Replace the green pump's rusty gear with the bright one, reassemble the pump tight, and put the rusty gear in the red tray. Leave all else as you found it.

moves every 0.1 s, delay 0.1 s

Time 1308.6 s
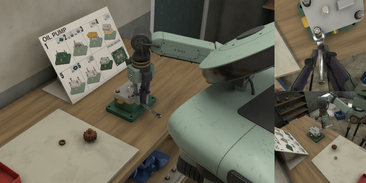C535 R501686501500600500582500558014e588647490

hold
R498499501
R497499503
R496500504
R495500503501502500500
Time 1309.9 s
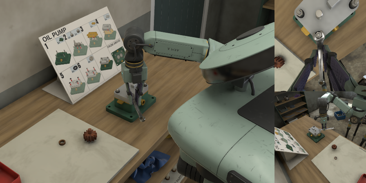C535 R495686500501600500598499521015e583643491

R491500499500522501500e493504506
R491500500500523501500e493500503
R491500501500523501500e493497501
R491500501500523501500e492503505
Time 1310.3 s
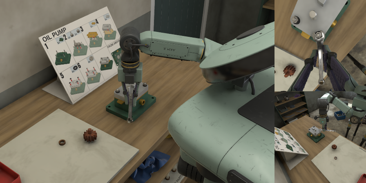C535 R492686499501600500600499492015e579643493

R491500502500523501500e492502504
R491500503500523501500e494496500
R492500503500523501500e494499502
R492500504500521501500e493504505
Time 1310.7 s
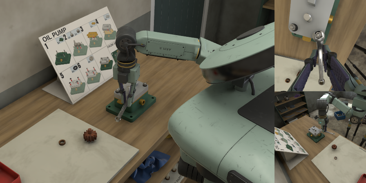C535 R488686500501600500593499465015e576643494

R495500503500515501500e495504504
hold
hold
hold
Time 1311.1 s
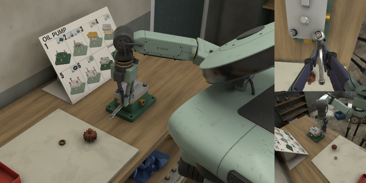C535 R487686500500600500587499450015e574645496

R501500500500498500500
R503500499500492500500
R503500499500493500500
R502500499
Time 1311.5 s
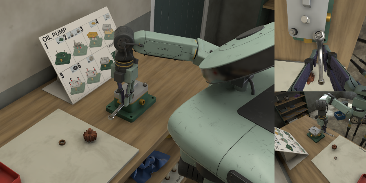C535 R487686500500600500589500454015e575645496

R500500496500499500500
R500500491
R499499488
R499498489
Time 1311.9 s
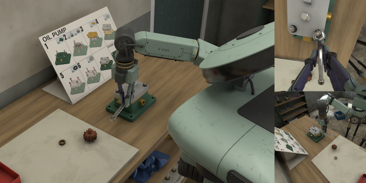C535 R487686498500600500590500457014e575646496

R500493493
R500489498500499500500
R497488504500492500500
R493491509500485500500
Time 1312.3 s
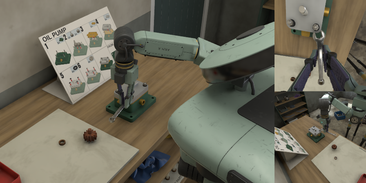C535 R487683495500600500591500458014e575644495

R490496514500480500500
R489499518500477500500
R490503515500478500500
R492505511500483500500
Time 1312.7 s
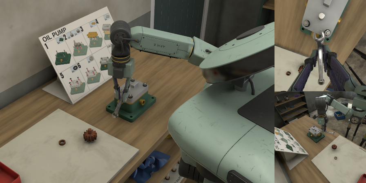C535 R483681501500600500599500484014e569647498

R496507505501491500500
R499507501
R500508500
R500507500e501508503
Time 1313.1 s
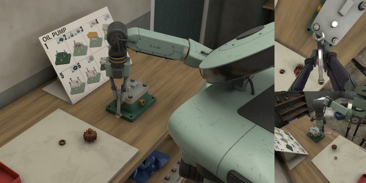C535 R481684504500600500600500500014e567650500

R500505500e501508503
Re501503501
hold
hold
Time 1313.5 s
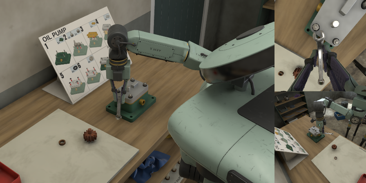C535 R481686504500600500600500499014e567652501

R499500502
R499500503
R499500503500501500500
R499500504
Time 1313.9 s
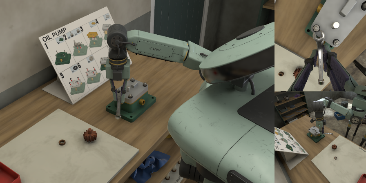C535 R481686504500600500600500499014e567652501

R498500504
R498500505
hold
R500499501
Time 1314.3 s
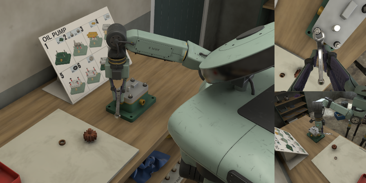C535 R480686506500600500600500499014e566652501

hold
hold
R500500502
R499500504
R499500506
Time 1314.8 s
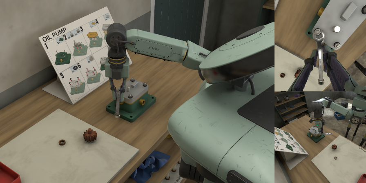C535 R480686507500600500600500499014e566652501

R498500505500501500500
R496499503500508500500
R493499501500516500500
R492500502500520500500
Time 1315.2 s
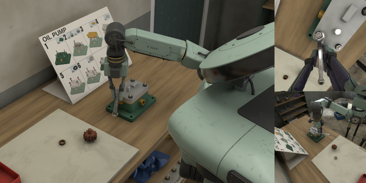C535 R479686508500600500600500492014e565652502

R492500502500521500500
R492500503501522500500
R492500503501522500500
R492500504501522501500
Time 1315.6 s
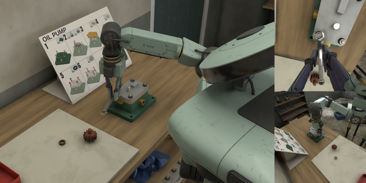C535 R475686509501600500593499464015e562648501

R492500505501522501500
R493500506501523501500
R493500506501523500500
R493500507501523500500
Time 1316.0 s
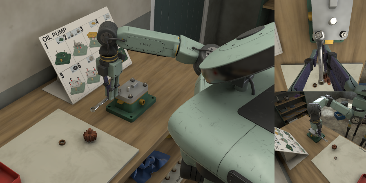C535 R472686510500600499579499439015e560645500

R494499507501523500500
R494499508501523501500
R495499509501524501500
R495499509501524500500e496496498
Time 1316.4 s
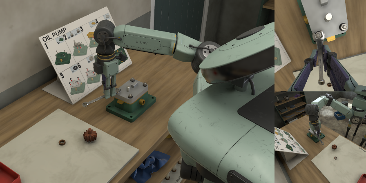C535 R470686512500600499558499419015e557642499

R496500509501522500500
R498500507501516500500
hold
hold
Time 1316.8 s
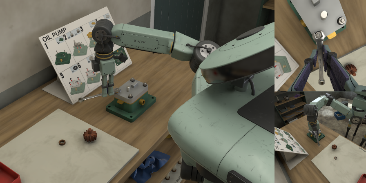C535 R468686514500600499541499409015e556641498

R501499501501498500500
R503499499501493500500
R503500498501493500500
R502500499
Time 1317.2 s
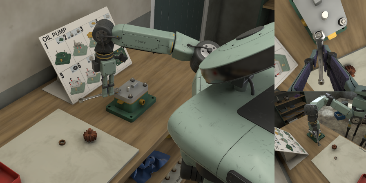C535 R469686514500600500546500411015e556641498

R498500497500499500500
R495500494
R493499492
R493498492
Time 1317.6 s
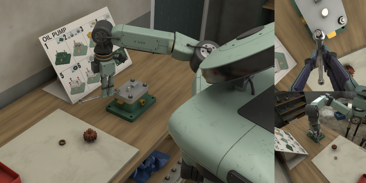C535 R467686512500600500547500412014e556641498

R495493495
R498488497
R499485495500499500500
R500487489500498500500e497502502
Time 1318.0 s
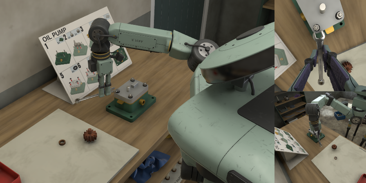C535 R466682510500600500547500412014e554639498

R499491479500496500500e497509506
R498495469500495500500e498505503
R497497459500494500500e497498499
R497498451499494500500
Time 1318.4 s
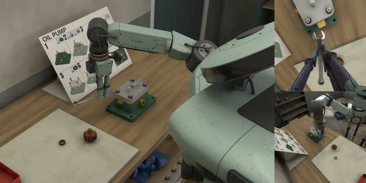C535 R465679500500600501552501415014e553640498

R497500446499493500500
R497500444499492500500
R496499444499492500500
R496500443499492500500
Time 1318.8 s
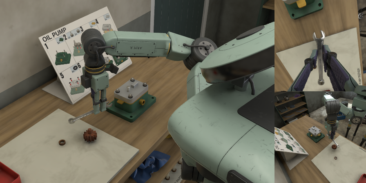C535 R464679477500600501561501421014e551637497

R496500442499492500500e478493496
R496501444499493500500e470505502
R497510447499493500500e468508503
R497521454499492500500
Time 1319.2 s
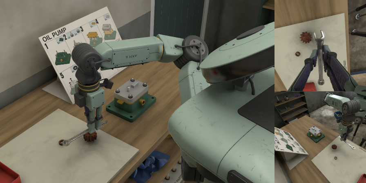C535 R462679453500600501570501428014e541635495

R498534471499492500500
R499545486499493500500
R500545497499495500500
R500537500
